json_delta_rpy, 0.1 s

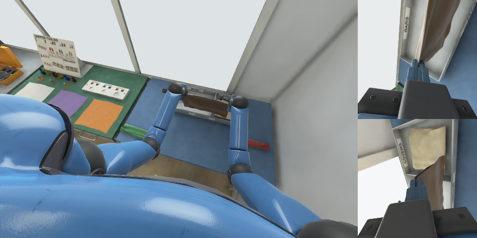R 686 -140 210, 61 0 -79, -79 0 -61, 3. L 685 173 212, 61 -1 -79, -79 0 -61, 3. Base. Camera 96 20 897, 49 15 -86, 29 -96 0

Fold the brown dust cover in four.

{"right": {"position": {"x": 1.3, "y": -0.2, "z": -3.6}, "grip": 0.00}, "left": {"position": {"x": 1.9, "y": 0.0, "z": -3.9}, "grip": 0.02}}
